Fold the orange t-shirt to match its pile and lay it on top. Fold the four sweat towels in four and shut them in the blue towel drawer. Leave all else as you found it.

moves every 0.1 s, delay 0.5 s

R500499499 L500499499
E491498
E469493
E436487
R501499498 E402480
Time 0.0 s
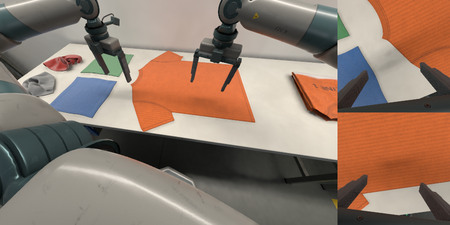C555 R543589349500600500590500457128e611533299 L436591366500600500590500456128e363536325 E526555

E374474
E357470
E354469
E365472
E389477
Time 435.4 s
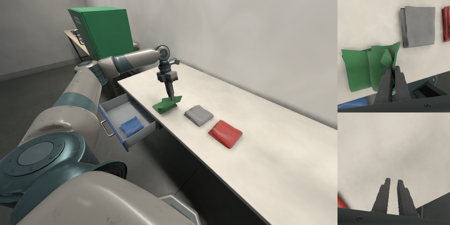C546 R647596277500600500506500400018e655523192 L505616387520596479564471429007e415561366 E532546

L515500480511500510500
L515502481511500510500
L515506480510500509500e534493507
L514510481510500509500
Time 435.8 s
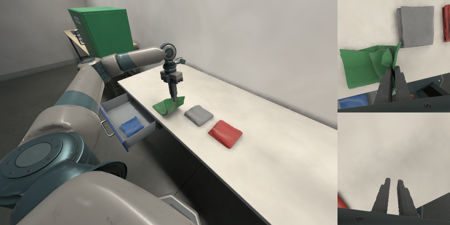C546 R647596277500600500506500400018e655523192 L509613382512598487566482427007e421558368 E532546

L513512483510500509500
L512514484509500508500
L510513487508500507500
L507512490506500506500
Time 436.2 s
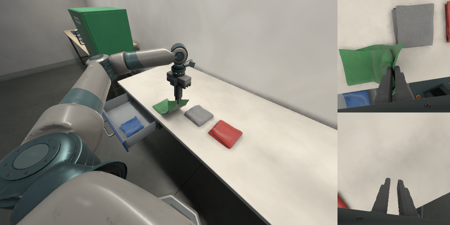C546 R647596277500600500506500400018e655523192 L514613376502600498567498426007e430556370 E532546

L504508493
hold
hold
hold
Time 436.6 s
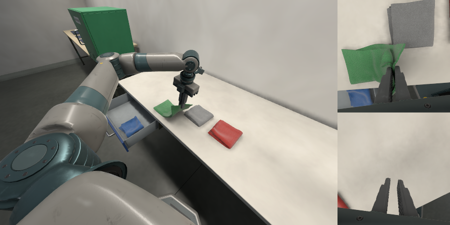C546 R647596277500600500506500400018e654523192 L519617371492599509567511427007e440556372 E532546

hold
hold
L499499500501500500500
L498499500
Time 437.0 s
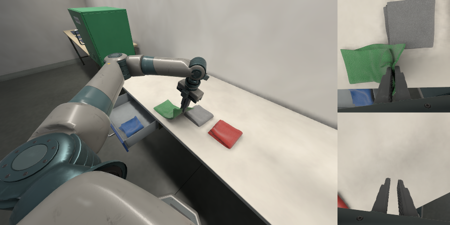C546 R647596277500600500506500400018e654523192 L520620368488599512566517427007e444556372 E532546

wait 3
L498500501499500499500
L497501503497500497500
L495502505494500495500
L492503507492500493500
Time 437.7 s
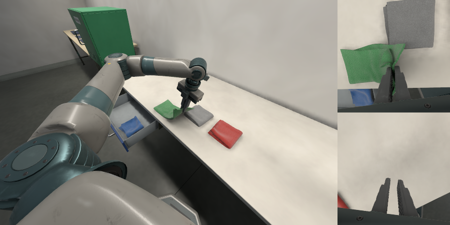C546 R647596277500600500506500400018e654523192 L520620368488598513566517427007e444556372 E532546

L491503509491500491500
L490503511490500490500
L489503511489500489500
L488502512488500489500
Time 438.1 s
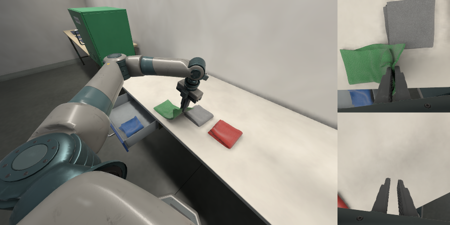C546 R647596277500600500506500400018e654523192 L520620369491599510567514427007e441557372 E532546

L487502513488500489500
L487501513488500489500
L487500514489500489500
L486499514488500488500
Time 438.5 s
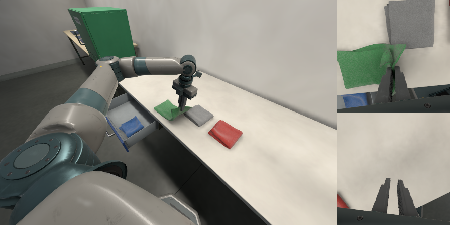C546 R647596277500600500506500400018e655523192 L517621372500600500567500426007e432560370 E532546

L486498515488500488500
L485498515488500488500
L484498516489500489500
L484498516489500489500
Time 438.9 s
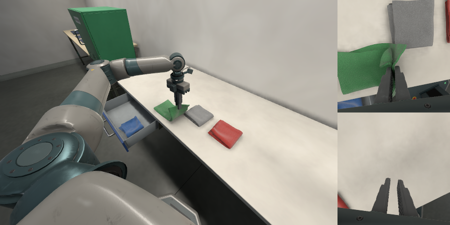C546 R647596277500600500506500400018e655523192 L513622376512598487566482427007e422563368 E532546

L484499517488500489500
L484499516488500489500
L484501517488500489500
L483502517488499489500
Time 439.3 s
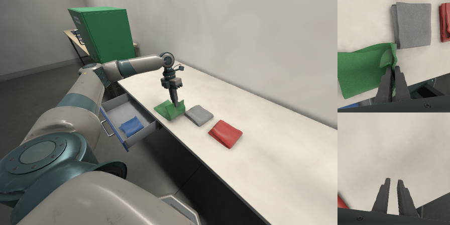C546 R647596277500600500506500400018e655523192 L509622381523594474563465430007e415565365 E532546

L483505517489499489500e499509499
L483507517489500489500
L483509517489500489500
L482510518488500489500
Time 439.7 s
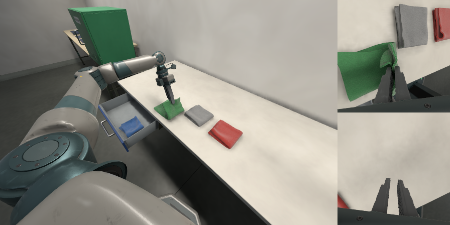C546 R647596277500600500506500400018e655523192 L504622387534586463558450436007e411568364 E532546

L482514519489500490500
L482517519489500491500
L482522518490500492500
L484524517491500492500
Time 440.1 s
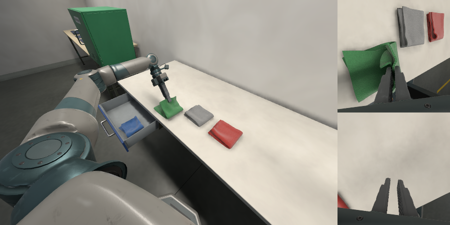C546 R647596277500600500506500400018e655523192 L499624392543577453551436443007e410571363 E532546

L486523514493500493500
L489520511495500495500
L493513506497500497500
hold
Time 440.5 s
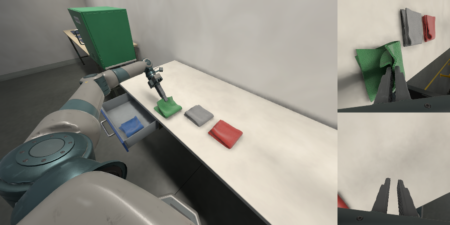C546 R647596277500600500506500400018e655523192 L494629398551565444544424452007e415577363 E532546

hold
hold
hold
hold
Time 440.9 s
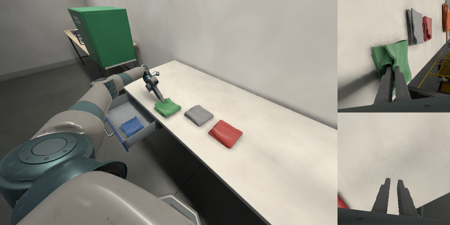C546 R647596277500600500506500400018e655523192 L490636403555558440539418457007e423582365 E532546

hold
hold
L501496497500500499513
L502493496500500499526
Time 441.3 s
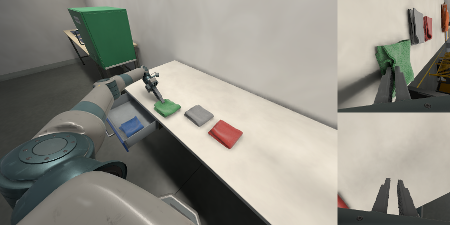C546 R647596277500600500506500400018e655523192 L489637403555558440539418457007e423582365 E532546

L502491495
L503492494500500500513
L503491494
L503492494
L503493496
hold
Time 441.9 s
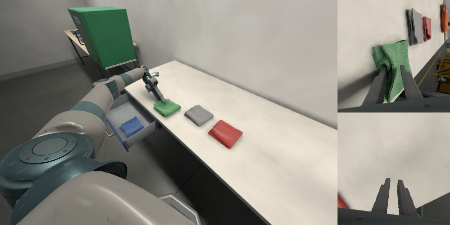C546 R647596277500600500506500400018e655523192 L490635403555557440538418457033e422582365 E532546

hold
hold
hold
hold
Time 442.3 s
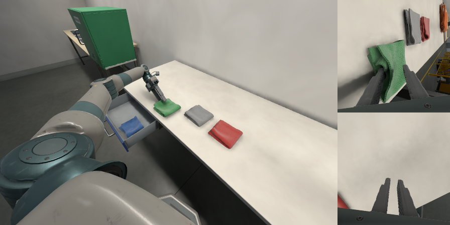C546 R647596277500600500506500400018e655523192 L491633401555557439538418457046e420581364 E532546

hold
L500499498
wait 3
L497498502
L493497505
L489495510
L486493513
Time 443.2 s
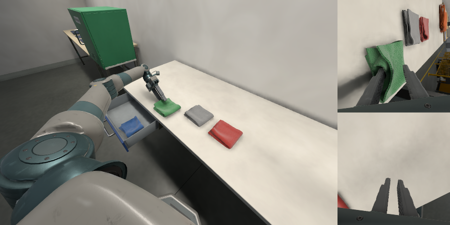C546 R647596277500600500506500400018e655523192 L491632401555557439538418457046e420581364 E532546

L486490514
L487487513
L488482512
L490479510
L492478507
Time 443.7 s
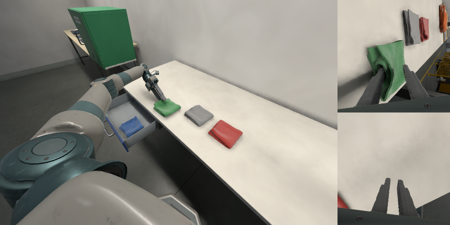C546 R647596277500600500506500400018e655523192 L489632403555557440538418457046e422580365 E532546

L495481504
L497487501
hold
hold
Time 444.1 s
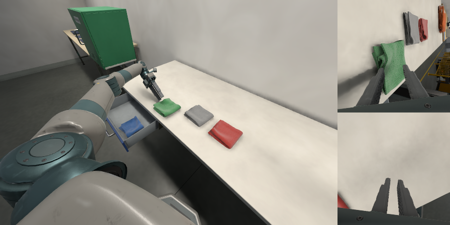C546 R647596277500600500506500400018e655523192 L485628408555557439538418457046e426577367 E532546

hold
hold
L500497497502500502500e496494501
L501494496504500504500
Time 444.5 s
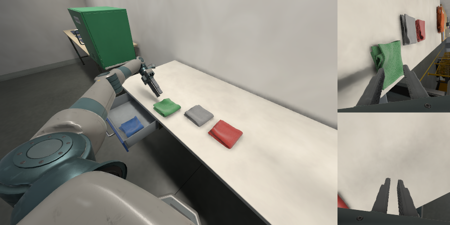C546 R647596277500600500506500400018e655523192 L484623409555557440538418457046e427575367 E532546

L503491495507500507500
L505489493509500508500
L506488492512500510500
L507488491513500511500
L507488490514500512500
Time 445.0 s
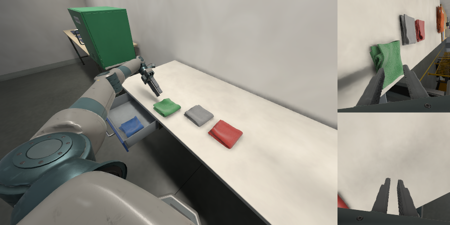C546 R647596277500600500506500400018e655523192 L484622409555558440539419457046e425573367 E532546

L508489490514499512500
L508492489514499512500
L509494489514500512500
L509497488514500513500
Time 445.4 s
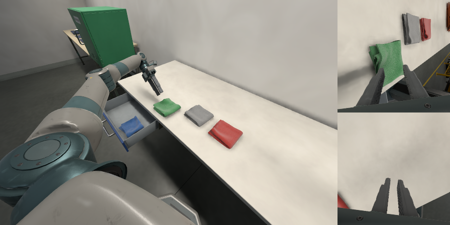C546 R647595277500600500506500400018e655523192 L485619408549569446546427449046e417569365 E532546

L510498487514500513500
L511500486514500513500
L511500486515500512500
L512501485515500512500
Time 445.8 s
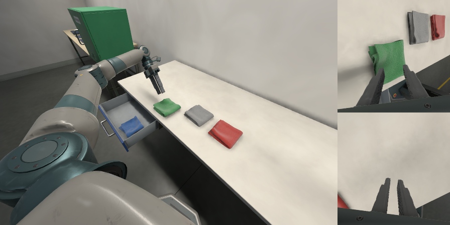C546 R647595277500600500506500400018e655523192 L488616405539582458555443439046e411564364 E532546

L512502484514500512500
L513502483514500513500e514491506
L514502483514500513500e517490507
L515503482514500513500
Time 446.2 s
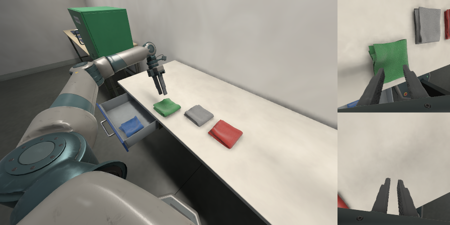C546 R647595277500600500506500400018e655523192 L491616401526592471562461432046e410561364 E532546

L515504481514500513500
L515505480514500513500
L516506479514500512500
L515507480513500512500
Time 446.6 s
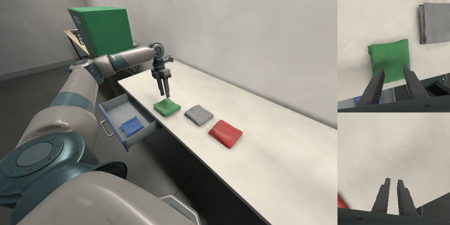C546 R647595277500600500506500400018e655523192 L495617397513598486566481427046e412559365 E532546

L515508481512500511500
L512507483510500509500
L510506486508501507500
L506503491505500505500
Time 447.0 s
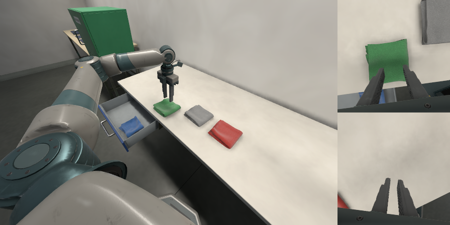C546 R647596277500600500506500400018e655523192 L499619391499600502568502426046e420557368 E532546

hold
L500500498501500501500
hold
L499499499
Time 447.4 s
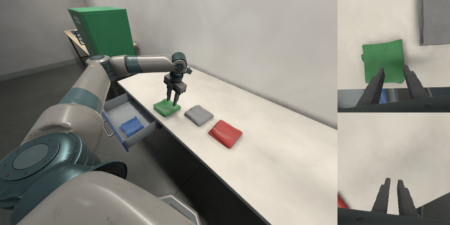C546 R647596277500600500506500400018e655523192 L504622385487598515566519428046e428557370 E532546

hold
L500500499
L500503500
L499507502
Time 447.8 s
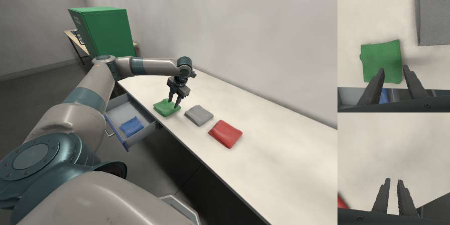C546 R647596277500600500506500400018e655523192 L505622384484597518565524428046e431558370 E532546

L499513504
L499518506
L499522506
L499524505
L499525503
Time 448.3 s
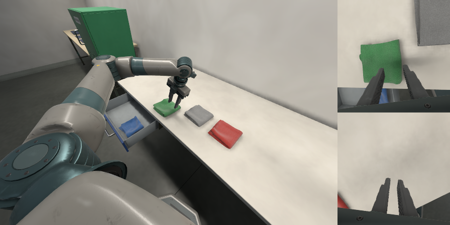C546 R647596277500600500506500400018e655523192 L505623384484597518565524428046e431558370 E532546

L499525501e503509500
L499525501e503509500
L499524500e501511499
L499521500e502512499
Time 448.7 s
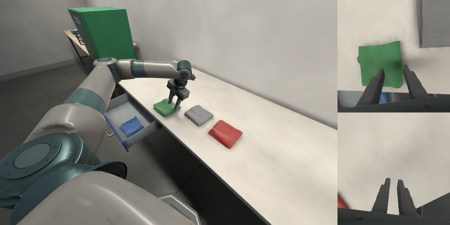C546 R647596277500600500506500400018e655523192 L505628386484597518565524428046e431561370 E532546

L499516499e501510499
L499510500e503505500
hold
hold
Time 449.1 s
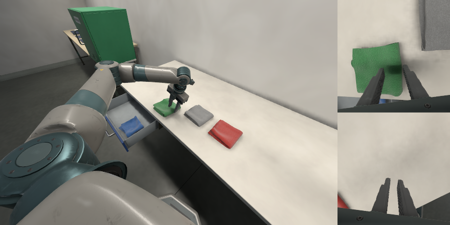C546 R647595277500600500506500400018e655523192 L505636386484597518565524428046e431564370 E532546

hold
hold
L498503500502500501495
L497503501503500503490
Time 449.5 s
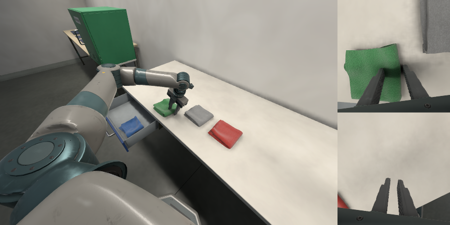C546 R647596277500600500506500400018e655523192 L505641387484597518565524428046e432566370 E532546

L496503502505500504491
L495503503505500505490
L495503503505500505497
L495502503505500505497
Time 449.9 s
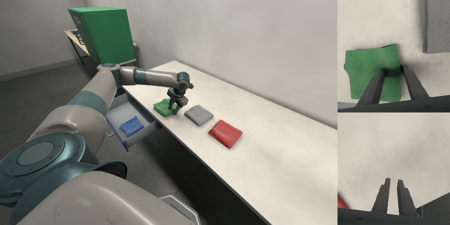C546 R647596277500600500506500400018e655523192 L505641387484597518565524428041e432566370 E532546

L495503503505500505500
L495503504505500504491
L494503505505500505490
L495502504505500505490
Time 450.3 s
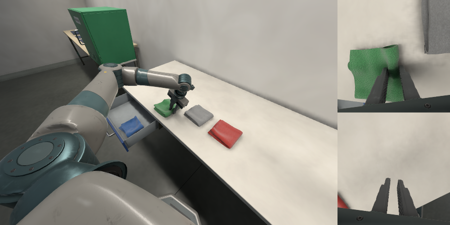C546 R647596277500600500506500400018e654523192 L505641388479595523564531430029e434566371 E532546

L495502504505500505491
L495502503505500504492
L495502502504500503492
L496502501502500502493
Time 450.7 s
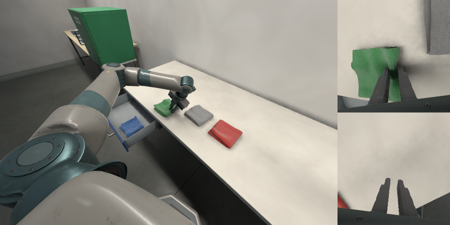C546 R647596277500600500506500400018e654523192 L504641389474592529562539432016e437566371 E532546

L497502501501500501493
L497502500500500500493
hold
hold
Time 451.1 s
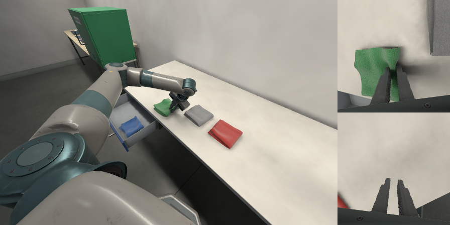C546 R647596277500600500506500400018e654523192 L503641389470589533560545434015e439566371 E532546

hold
hold
hold
L496496502499500500500
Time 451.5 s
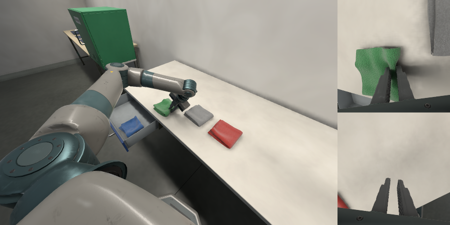C546 R647596277500600500506500400018e654523192 L503641390469589534560546434014e439566371 E532546

L495488504498500499500
L492478508497500498500
L489469510497500497500
L486461512
L483455514498500498500
L480452516e479473498
L476450517e477467496
